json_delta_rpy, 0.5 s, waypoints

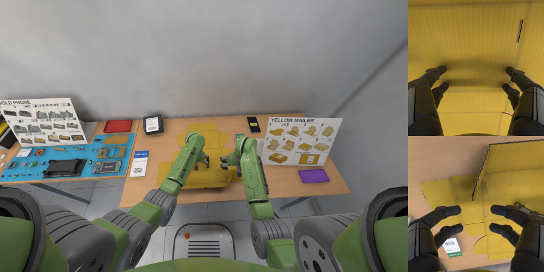R 446 -153 79, 11 8 -99, 1 100 8, 47, tips 18 -31 131, 18 32 131, -18 32 131, -18 -31 131. L 487 40 16, 1 0 -100, 0 100 0, 108, tips 19 62 147, 18 -62 146, -18 -62 147, -18 62 147. Base. Head 0 55. Camera 100 -1 859, 57 0 -82, 0 -100 0

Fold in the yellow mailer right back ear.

{"right": {"position": {"x": 112.4, "y": -19.0, "z": -22.2}, "rotation": {"roll": 5.0, "pitch": 5.4, "yaw": 4.1}, "thumb": {"thumb_x": 0.0, "thumb_y": 0.9, "thumb_z": -0.5}, "index": {"index_x": 0.0, "index_y": -0.7, "index_z": -0.2}, "middle": {"middle_x": 0.0, "middle_y": 0.2, "middle_z": 0.1}, "ring": {"ring_x": 0.0, "ring_y": 0.1, "ring_z": 0.1}}, "left": {"position": {"x": -4.7, "y": 2.4, "z": -14.3}, "rotation": {"roll": 0.0, "pitch": 0.6, "yaw": -0.4}, "grip": 0.74, "thumb": {"thumb_x": -1.0, "thumb_y": -1.1, "thumb_z": 0.0}, "index": {"index_x": 0.0, "index_y": 13.3, "index_z": 3.1}, "middle": {"middle_x": 0.0, "middle_y": -0.7, "middle_z": -0.7}, "ring": {"ring_x": 0.0, "ring_y": -15.5, "ring_z": 2.6}}}
